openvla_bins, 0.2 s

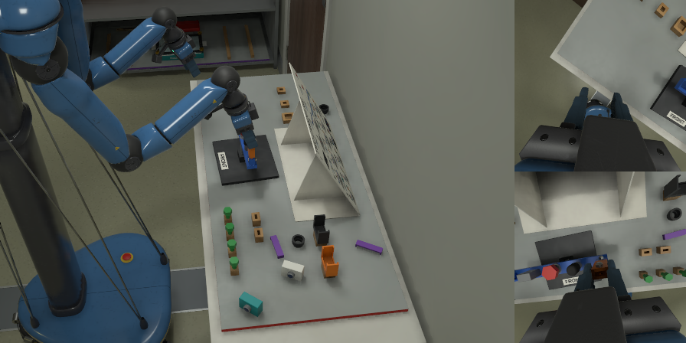R -18 -89 1745, 29 66 69, 18 67 -72, 25. L -218 -342 2033, 29 54 79, 54 59 -60, 41. Base. Camera 1348, 0 -72 -70

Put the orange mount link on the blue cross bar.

128 133 133 128 128 128 39 128 128 128 128 128 128 111 128 128 128
